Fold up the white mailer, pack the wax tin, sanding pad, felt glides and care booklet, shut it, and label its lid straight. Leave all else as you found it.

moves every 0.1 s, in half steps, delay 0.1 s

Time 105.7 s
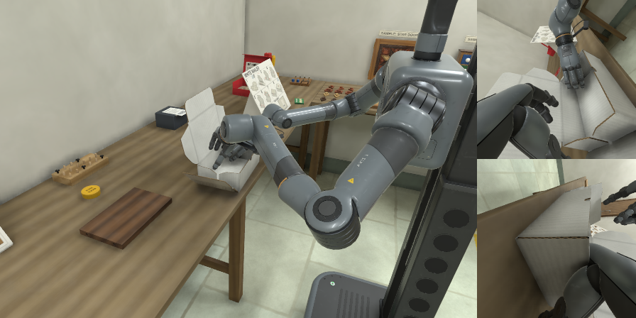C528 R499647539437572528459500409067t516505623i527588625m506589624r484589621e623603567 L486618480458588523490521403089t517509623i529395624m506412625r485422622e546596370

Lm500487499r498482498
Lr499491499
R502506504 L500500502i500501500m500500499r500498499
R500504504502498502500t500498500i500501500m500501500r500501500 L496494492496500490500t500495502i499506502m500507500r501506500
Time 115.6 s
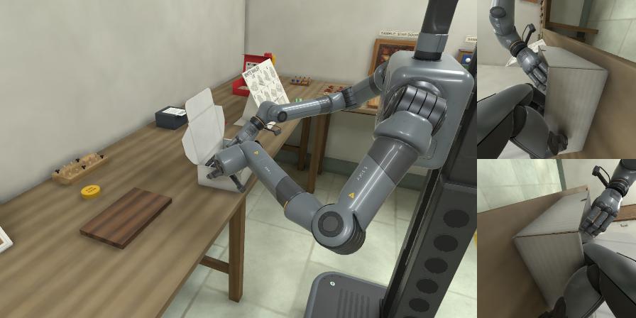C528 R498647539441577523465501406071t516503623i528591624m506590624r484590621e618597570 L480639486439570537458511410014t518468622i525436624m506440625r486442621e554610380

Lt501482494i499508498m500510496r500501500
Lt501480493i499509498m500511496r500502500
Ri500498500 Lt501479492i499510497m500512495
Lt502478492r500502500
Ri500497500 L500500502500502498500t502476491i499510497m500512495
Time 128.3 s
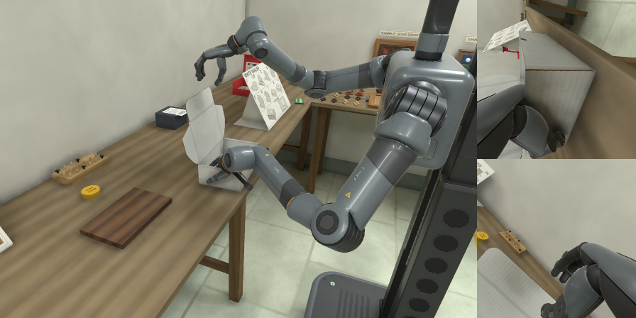C528 R473570527477597510406475524044t517516623i526577624m506577624r485577621e576579552 L479646486432571518472497404006t515463622i525441623m506441624r486441620e555613384

hold
R494504504500500502500
hold
R494508504t500503500i500498500m500498500r500496499 Lt503491498i500501500
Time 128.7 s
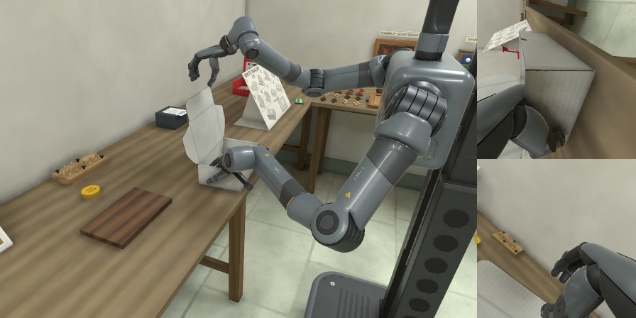C528 R469570526477597509408475529044t517516623i526577624m506577624r485577621e572577548 L479646486432571518472497404006t515463622i525441623m506441624r486441620e555613384

R490528508498502496500t500505500i500496500m500496500r501494499 Lt503490497m500503499
R486548512494502494500i500496500m500496500 Li500502500
R490546508i500496500m500496500r500495500 L498536494m500504500
R496534504t500503500i500496500m500496500r500496500 Lm500504499
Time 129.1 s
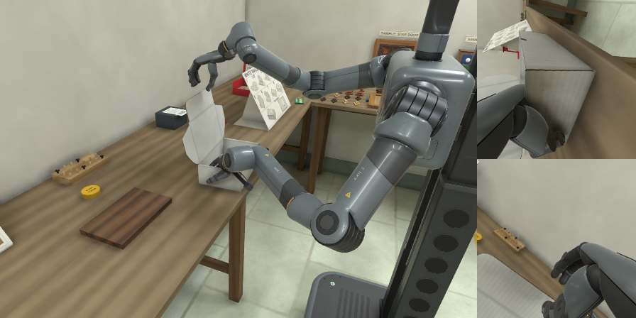C528 R468576528479598507407478531037t517521623i526574624m506574624r485571621e573578548 L479646486432571518472497404006t515463622i525441623m506441624r486441620e555613384

R500528500i500496500m500496500r500496500
R500528500t500503500i500496500m500496500r500496500
R498528500t500503500i500496500m500496500r500496500
R498526500t500503500i500496500m500496500r500496500
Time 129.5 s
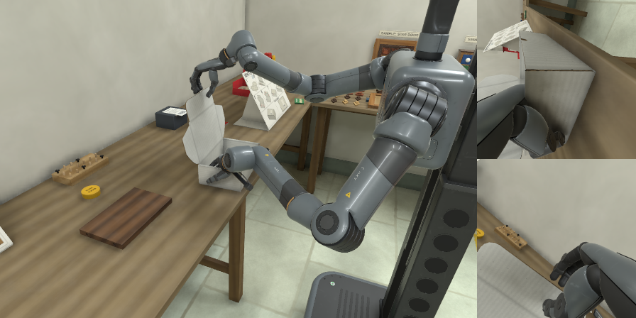C528 R469581527479598507407478531030t517523623i526569624m506569624r486567621e575582548 L479646486432571518472497404006t515463623i525441623m506441624r486441620e555613384

R498518500t500503500i500496500m500496500r500496500
Rt500503500i500496500m500496500r500496500
Rt500503500i500496500m500496500r500496500
Rt500503500i500496500m500496500r500496500
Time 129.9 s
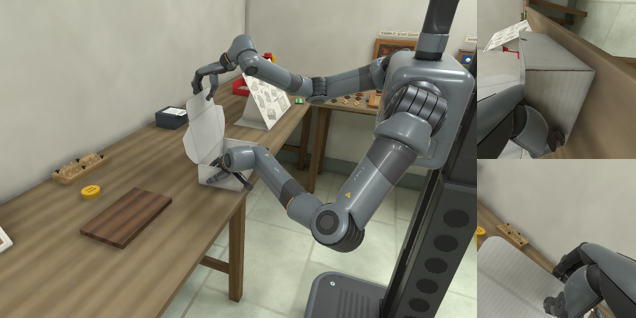C528 R470584527479598507407478531021t517527623i525564624m506564624r486562621e576584548 L479646486432571518472497404006t515463623i525441623m506442624r486441620e555613384

Rt500504500i500496500m500496500r500496500
Ri500496500m500496500r500496500
Rt500504500i500496500m500496500r500496500
Rt500504500i500496500m500496500r500496500
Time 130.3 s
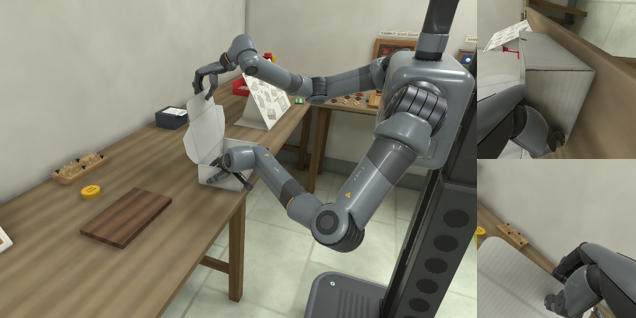C528 R470584527479598507407478530012t517530623i525559625m506559624r487557621e576584548 L479646486432571518472497404006t515463623i525441623m506442624r486441620e555613384

R494504502i500495500m500495500r500495500
Rt500504500i500495500m500495500
Rt500504500i500495500m500495500
Rt500502500i500499500m500501500r500499500
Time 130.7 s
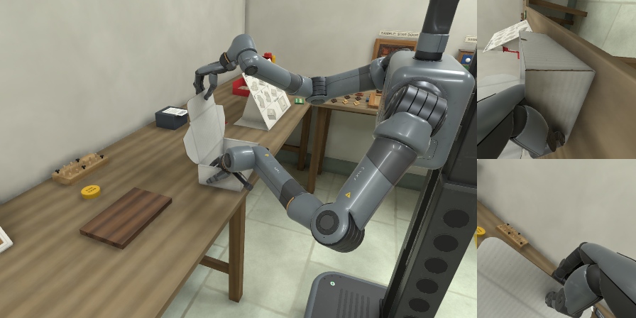C528 R470584527479598507407478530004t517534623i524554625m506554624r487553621e576584548 L479646486432571518472497404006t515463623i525441623m506442624r486441620e555613384

R494506502t500506498i500498498m500500499r500498499
R490508504t501511496i500496497m500499498r500497499
R490508504t501511496
R492506502500502498500t501511496i500494498m500497499
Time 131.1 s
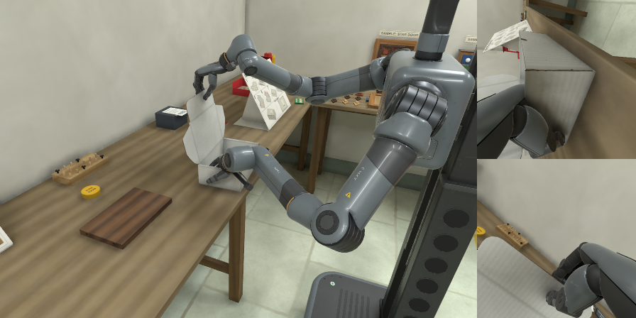C528 R469584527479598507407478530001t517536623i524553623m506553624r487553621e576584548 L479646486432571518472497404006t515463623i525441623m506441624r486441620e555613384

hold
Rt501510497r500496498
R496504502500500502500
R500506500504500512500
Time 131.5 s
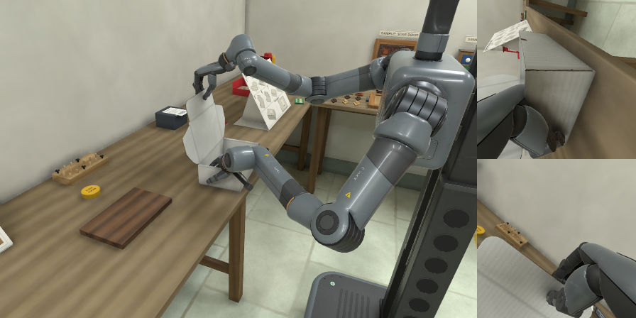C528 R469584527480598507407479531000t517536623i524552624m506553624r487553621e575584548 L479646486432571518472497404006t515463623i525441623m506441624r486441620e555613384

R508508498508500526500
R514510496512500534500
R518514494512500536500
R522520492512500534500
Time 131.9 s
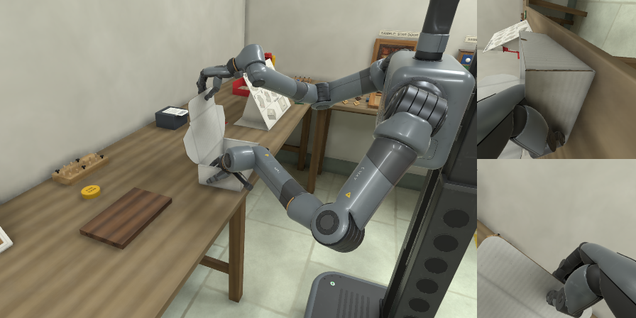C528 R471584527464592512412462529000t517536623i524552624m506553624r487554621e581590551 L479646486432571518472497404006t515463622i525441623m506441624r486441620e555613384

R524528492512500534500e556546515
R522534492512500534500e558544513
R518542494512502534500e558546505
R514548496512502534500
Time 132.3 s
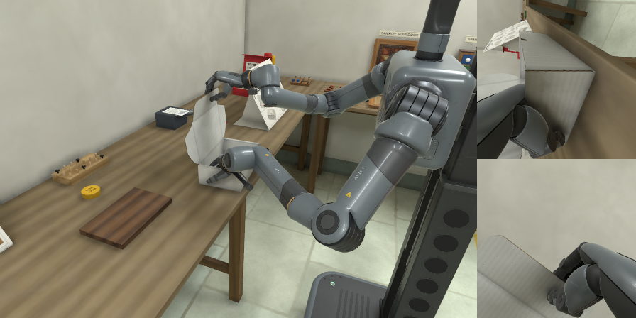C528 R477584525440578519426437524000t517538622i524554624m506554624r487555622e593599554 L479646486432571518472497404006t515463622i525441623m506441624r486441621e555612384

R510552496512500534500r500496498
R508554498512500534500
R506552498512500534500
R504550498512500534500t501508497r500498499e528518496
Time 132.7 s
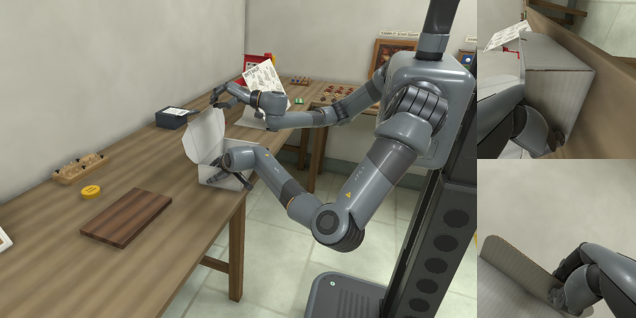C528 R481591524420553526449416517000t517539622i524554624m506555625r487555621e604608553 L479646486432571518472497404006t515463622i525441623m506441624r486441621e555613384

R500550500512500534500e516506502
R496550502512500534500e502498502
R494550502512500532500
R492536502508498522500
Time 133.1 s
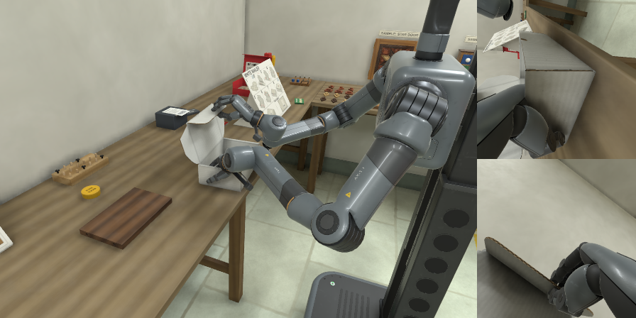C528 R482598523409528531474404509000t517538622i524554624m506555625r487555621e607610553 L479646486432571518472497404006t515463622i525441623m506441624r486441621e555612384

R492522502
Rr500499500
hold
Rt501509497i500494498m500496498r500499500 Lt503491497m500503499
R496506502498500494500t501504499i500498499m500498499r500500499 L498530494498500502500t501496499i500501500m500501500r500501500
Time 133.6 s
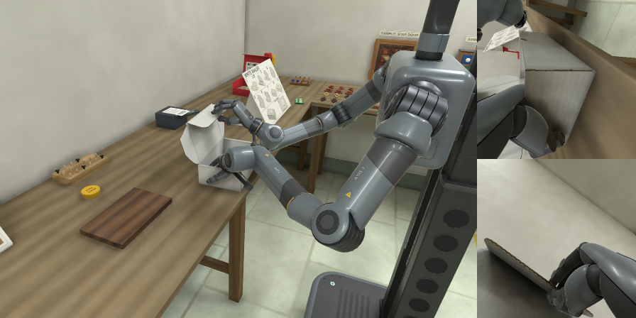C528 R482600523407520531481402507000t517538622i524554624m506555625r487555621e606609553 L479646486432571518472497404006t515463622i525441623m506441624r486441620e555612384

R498500500496500488500t500499500i500501500m500501500 L498524496500502502500t500501500i500499500m500499500r500499500
R500494500496500486500t500499500i500501500r500501500 L498518498502502502500t500501500
R502492498496500486500t500498500i500501500m500502500r500502500 L498512498502502502500t500501500i500498500m500498500r500497500
R502488498496500488500t500497500i500502500m500502500r500503500 L496506500502502502500t500502500i500497500m500497500r500497500
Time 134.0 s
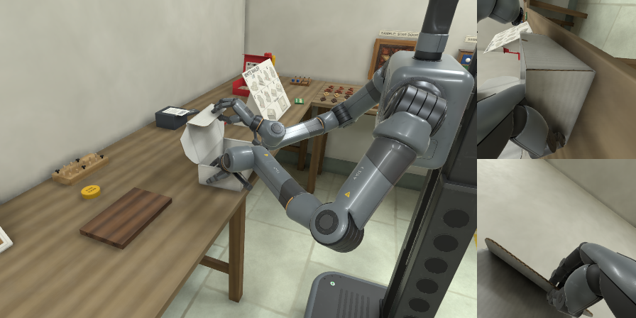C528 R482599523408526530476403508003t517537622i524556625m506557625r487555621e608610553 L479646486433572519471498404009t514465623i525440623m506441624r486440621e554612384

R502488498496500488500t500495500i500504500m500505500r500505500 L496500500504504502500t500504500i500495500m500494500r500495500
R504482498494500484500t500489500i501513499m500512499r499512500 L498496498t501512500i501488501m500489500r499490500
R506474498492500480500t500484501i502519499m500517499r498517500 L500492498t502519500i501484501m500486500r499486500
R512466496492500478500t500484501i502522498m500518499 L502490498t502514500i501488501m500489500
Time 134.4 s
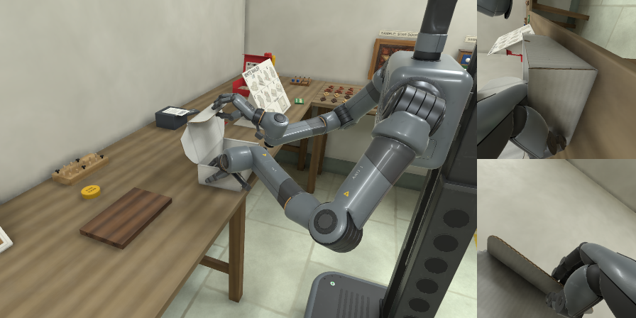C528 R483596523411534529468406511011t517533622i525560625m506561625r486560621e609611553 L479645487433571522469500405016t514468623i525437623m506436624r486436621e554611383

R516464496492502478500t500490501i501511500m500510500r499513499 L500488500i501495500
R520462492492502478500i500502500m500503500r500505500 L500488500t501501500i500499500
R522460490492500478500i500496501r500502500 L500484500
R528464488492500478500 L508456496
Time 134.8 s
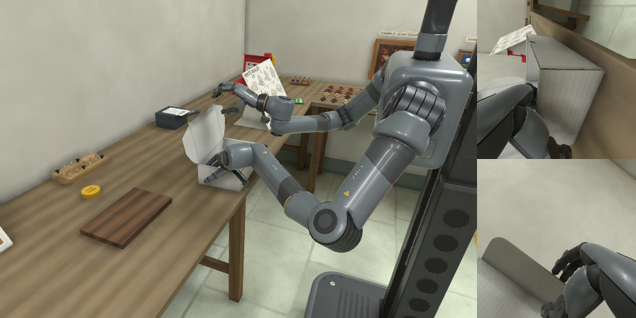C528 R486590522418550527452414516046t517517624i527581624m506579624r485578621e609612551 L479642487433571522469500405044t516484623i526423625m506424624r485424621e553610382

R534470486492500478500r500499500e486490506 L518420492500498498500
R532482486494500478500 L518410488502494494500
R528496486494500476500 L510422486504490488500
R518512484492500476500 L498440482504486480500
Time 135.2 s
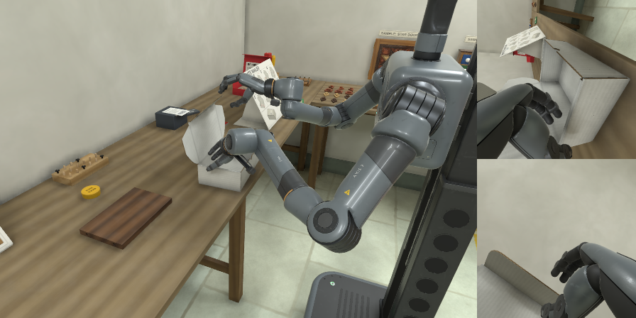C528 R493583519429566523437425521044t517516624i526577625m506578624r485578621e606610552 L482627485434572521471501404044t517483623i526423625m506424624r485423621e551608380

R512524486492500478500 L488452480506480474500
R508534486492502478500 L484458478508478472500
R508538486492502478500 L484460478508478472500e492498510
R508540488492500476500 L484460476508476472500
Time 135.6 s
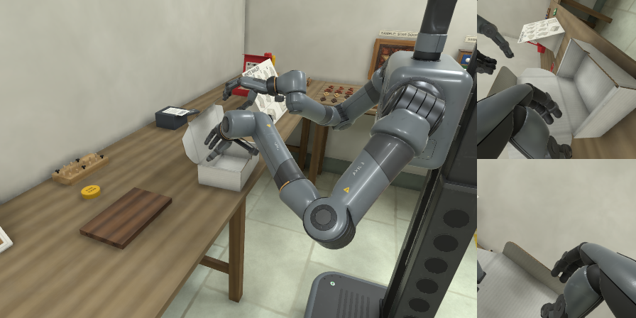C528 R497588516442579519425439525044t517516624i526577625m506578624r485578621e604611550 L481616480445582517485510402044t517483623i526423625m506424624r485423621e548605379

R506542488492500476500 L484460478508476472500
R506542488492500478500 L484460478508478470500
R506542486492500478500 L484460476508478470500
R504542488492500478500e490500492 L484460476508476472500
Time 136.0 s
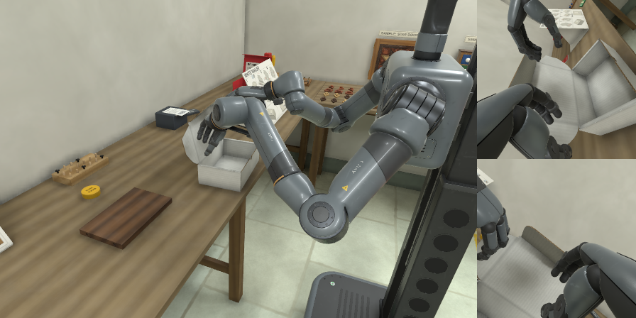C528 R499597513456589514416454528044t517516624i526577625m506578624r485578621e602612546 L478607475461591514505517402044t517483623i526423625m506424624r485423621e546604382

R502544490492500478500 L484460476508476472500
R500548492492500480500 L484460478508478472500
R498550492494500482500 L484462478508478472500
R494552496494500482500 L480466482506478472500
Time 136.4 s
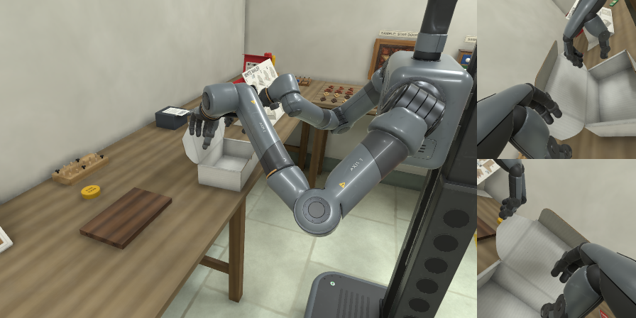C528 R500606510470595510410468530044t517516624i526577625m506578624r485578621e601612544 L476600471477596515524520405044t517483623i526423625m506424624r485423621e542601383

R492554496494500482500 L476468488506478472500
R488558498494500484500 L470476496508476472500
R486560502494500486500 L466482502508476472500
R484562504496500488500 L462488508508478472500
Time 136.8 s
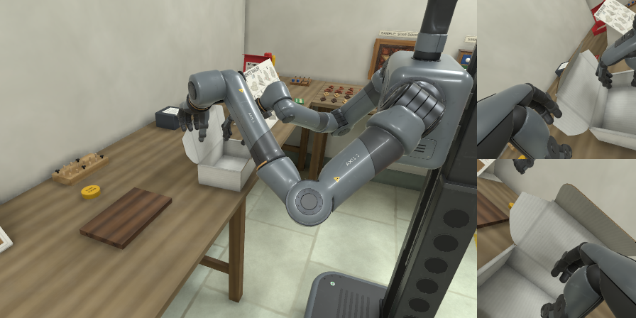C528 R499620509485599505406484531044t517516624i526577625m506578624r485578621e600613541 L471592467497598519547518413044t517483623i526423625m506424624r485423621e537598386

R482564504496500488500 L458492514508478472500
R482564504496500490500e494498496 L454496519508476472500
R482562504496500490500 L452498521508476472500
R484556504496500492500 L452500523508476472500
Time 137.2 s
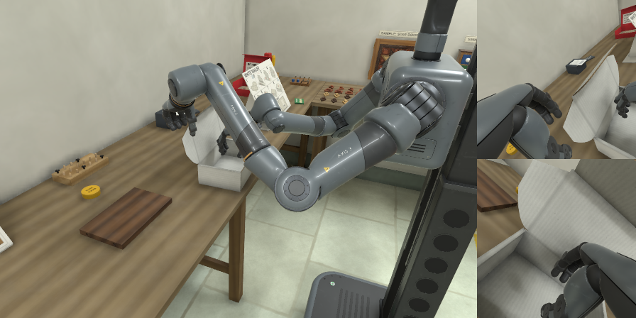C528 R496632509493600502405493531044t517516624i526577625m506578624r485578621e599614540 L463590469513596525562512423044t517483623i526423625m506424624r485423621e532593394

R488546502496500494500 L452500523508476474500
R492540502498500496500 L452500521508478474500
R496536502500500496500 L452502521508478474500
R498530502 L446514529506482480500
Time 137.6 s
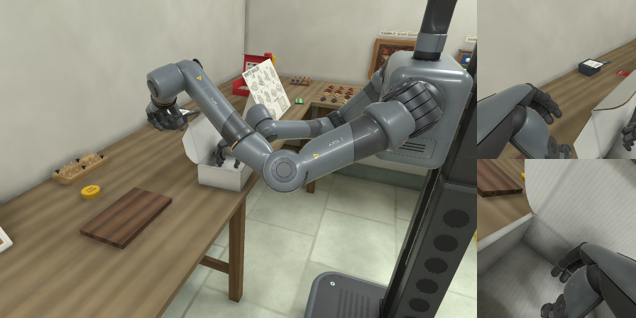C528 R493645510500600500405500531044t517516624i526577625m506578624r485578621e598614538 L452589475530588536578500437044t517483623i526423625m506424624r485423621e526587403

R498526502498500498500 L444530537502488488500
R500518500 L462526528500494494500
L484512512
Rm500499501 L494504502
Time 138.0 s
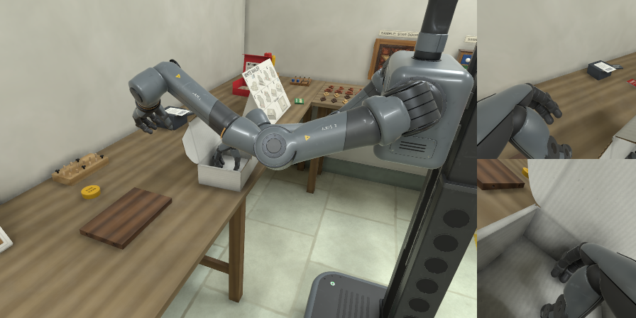C528 R492648510501600499405501531045t517515624i526576624m506578624r485578621e598614537 L442593481536583542583492444044t517483623i526423625m506424624r485423621e522579413

Ri500501501
Ri500502501
R506516504t501502500 L502502506 B501500502
R514516506500502496500 L508502510 B504500507
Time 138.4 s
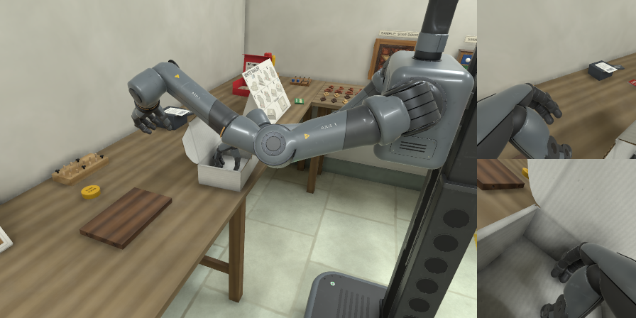C528 R492648510500600499405501531044t516515624i526576625m506577625r485578621e598614537 L441593482536583542583493445044t517483623i526423625m506424624r485423621e522579414

R520516506500504496500 L512502510500502500500 B507500513
R522516504i500502500 L514504508 B508500517
R522516505500502496500m500499500 L514504512500504500500 B509500518
R524516507500504496500 L515502517 B509500517
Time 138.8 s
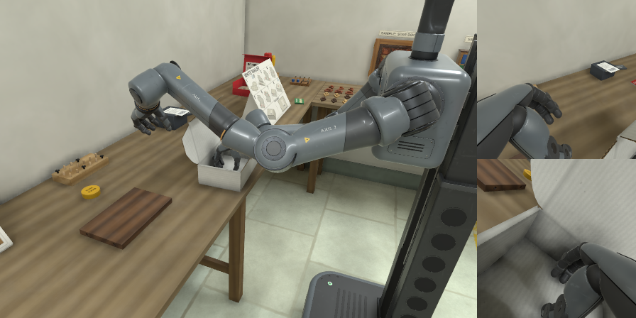C528 R492648509500600499405500530043t516517624i526576625m506576625r485578621e596615538 L441594479534584543584493447044t517483623i526423625m506424624r485423621e522581411

R521516511i500502500 L513502523500504498500 B507500513
R517516515498504498500m500501500 L508502527500506498500 B504500508
R515516519498506498500 L504500530
R512516521i500502500 L504500528500504500500
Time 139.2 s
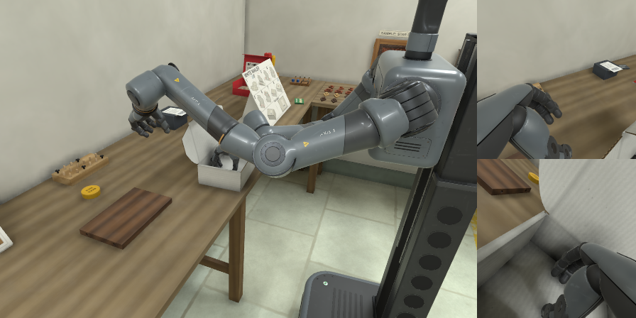C528 R491648506500600500404500528043t516517624i526577625m506576624r485578621e594617539 L440594477534583543585492447044t517483623i526423625m506424624r485423621e521582409

R510516521500504496500t501500500m500501501e509500513 L502500524500504500500
R509516517 L500500518
R505516512m500502501
Rt499499500i500499501 L498502504
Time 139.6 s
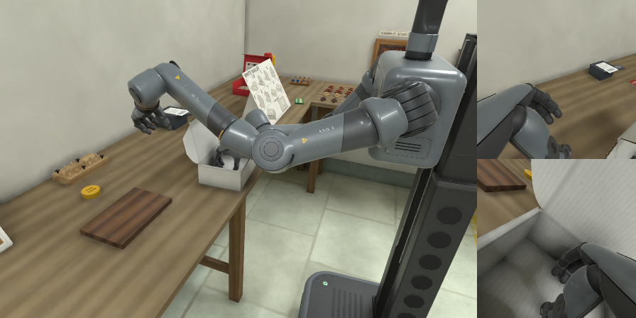C528 R492648509500600498405501531043t518518624i526579624m506576624r485578621e595617541 L441593481535583542583493445044t517483623i526423625m506424624r485423621e521581412

L498502500
Rt498499500m500503501
R504516502i500498500 L496502500
R502516502 L496502498
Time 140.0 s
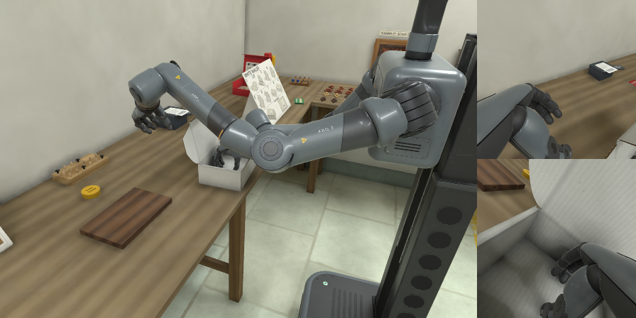C528 R492648510500600499405500531044t517517624i526579625m506576625r485578621e596617542 L441593482536583542583493445044t517483623i526423625m506424624r485423621e521581412

R498502502500500500500 L500510504500500496500
R500506502i500498500 L505532508503500488500
R500508502 L511550509505498482500
R500512500m500502500 L512556505508498481500
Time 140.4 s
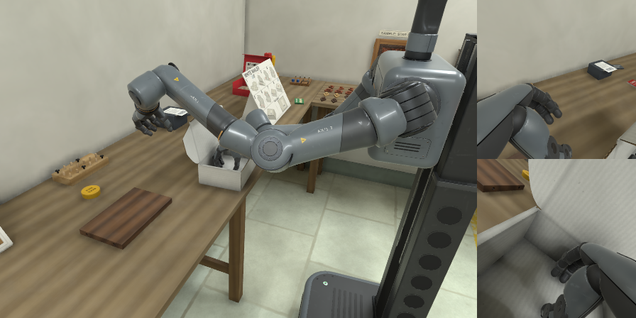C528 R492648510499600499405499531044t517516624i526577625m506577625r485578621e596617542 L441595483537582543583491445044t517483623i526423625m506424624r485423621e521581413

R500514500 L514562505512498481500
L521574508518496481500
Rt501500500 L528576504519496485500
L536556501517496493500
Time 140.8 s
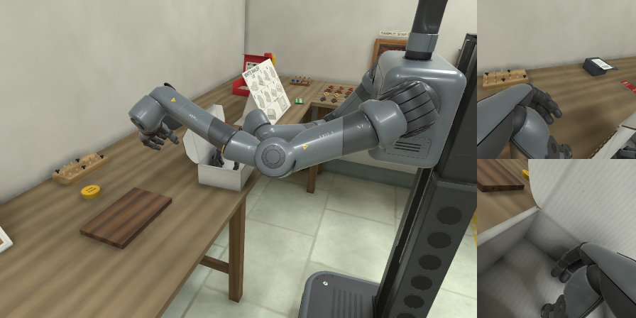C528 R492648510499600498405500531044t516516623i526577625m506578624r485578621e596617541 L446610485549571551582483445044t517483623i526423625m506424624r485423621e524588414

Ri500501500m500501501 L545528494514498503500
L553506486517500513500
Rt501501501 L557494485521500518500
L559498491523500512500
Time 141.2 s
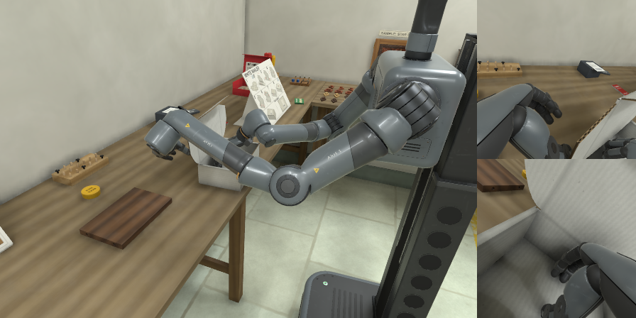C528 R492648510499600499405500531045t516516623i526576625m506578624r485578621e596617541 L454617484548565559583489445043t517483623i526423625m506424624r485423621e534602407

L554502504520500504500t500502501
Rt501501500 L545504520515500491500t501503501
L535506533509500483500t501504501
Rt502501500m500501500 L523506542506500478500t502504501
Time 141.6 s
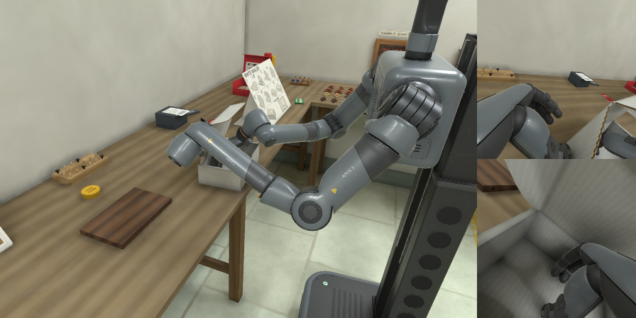C528 R492648510499600499405500531045t516516624i526577625m506578625r485578621e596617541 L467616484544557569584503445041t515481623i526423625m506424624r485423621e546613402

R502514500m500500499 L512504545504500476500
Rm500499500 L502504546500500480500t503503500
L497504538497500486500t504502500
L498504522
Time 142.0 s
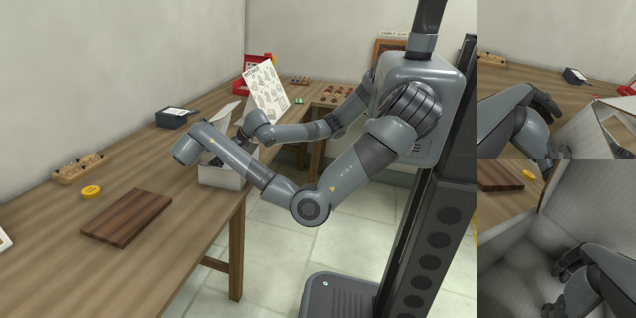C528 R492648510500600499405500531044t516517624i526577625m506577624r485578621e596617541 L470617492552548571583492445045t515485624i526423625m506424624r485423621e545613407

L499502510
Lt502499500
Rt502501500 Lt502498500
L490496497
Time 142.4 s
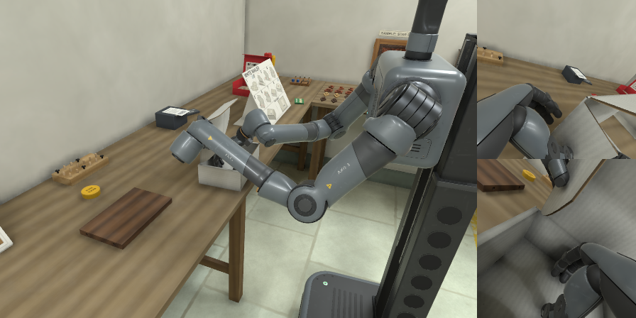C528 R492648510500600499405500531044t516517624i526577625m506577625r485578621e596617541 L470617494553547571583489445047t517486624i526423625m506424624r485423621e544612409

L474482476t502497500
Rm500501500 L458466452
Rt502501500i500500499 L449458438t501497500
L451458432498500500500t499498500
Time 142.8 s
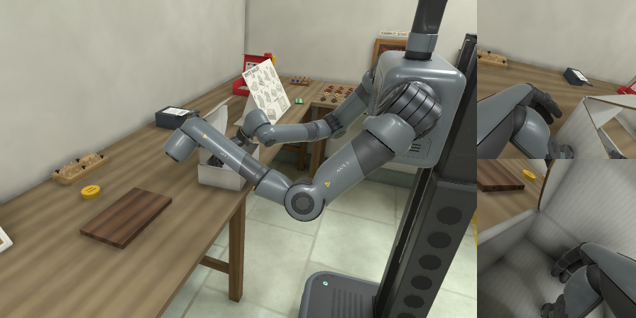C528 R492648510499600499405500531044t517517624i526577625m506577625r485578621e596617541 L466613489553547571583489445045t519484624i526423625m506424624r485423621e541609407

Ri500499500 L471462435494500504500t498500500
R508498501 L505472444487498507500
R522456502504502506500 L546486456481496513500
R534414505505502512500t500499500 L579496464475496516500
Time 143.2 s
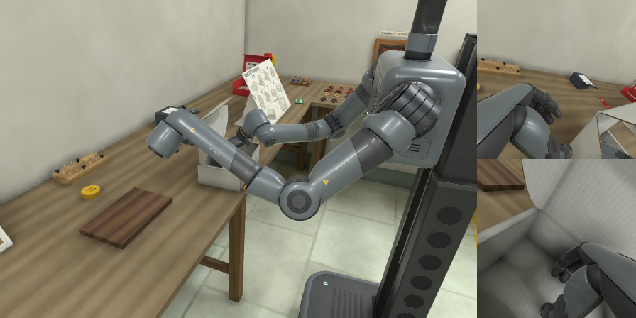C528 R492648510500600498405500531044t517517623i526577624m506578624r485578621e596617542 L460605477552550569583489446043t518483624i526423625m506424624r485423621e537605400

R539396509505500514500t499499500m500499500 L601500470472496518500
R539402517503498512500e514492525 L604502476472494518500
R534410529497498508500e514490529 L597506488470494518500
R528418546494496503500t499500500 L584508499470496518500
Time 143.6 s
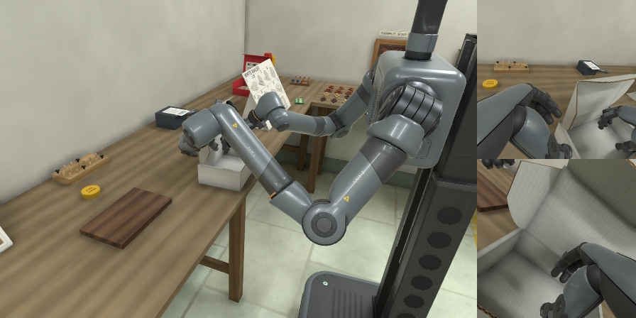C528 R499631512491600501405491531044t518517623i526576625m506578625r485578621e600617546 L477605469542569560587489452044t517483624i526423625m506424624r485423621e551613388

R525426564488494501500 L573510510472496520500
R524432576484492499500 L562510525474494522500
R523438584480492498500 L549510540474494524500
R521440588480492496500 L538510551474494524500
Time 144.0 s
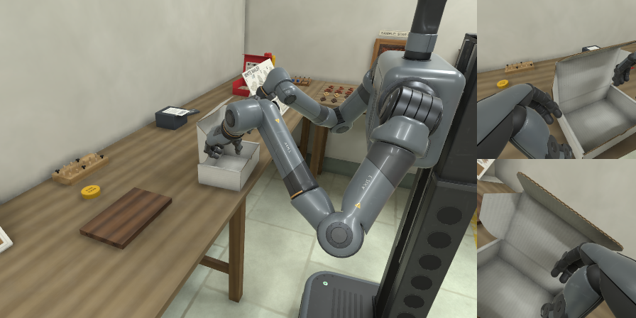C528 R505612525489599492404491528043t517517623i526576625m506577625r485578621e604614552 L496608469525587543591494459044t517483624i526423625m506424624r485423621e557615382

R515442591478490496500 L529512561474492524500
R507444593476490496500 L525514564476492526500
R498448596476490496500 L523512566476492526500
R484454593476488498500 L521512568476494526500
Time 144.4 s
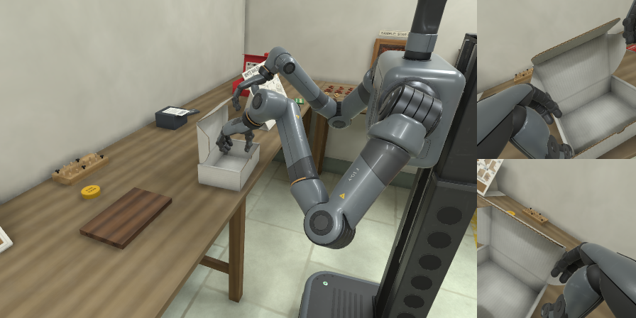C528 R508600542492597477403497522043t517517623i526576625m506577625r485578621e605611558 L502610480508596528593502464044t517483624i526423625m506424624r485423621e551613388

R465464583476488498500 L518516570478494524500
R444476570478490496500 L508524571481494516500
R422490550482492497500 L492532576485496507500
R405500532484494499500 L480542579490498497500e480484571
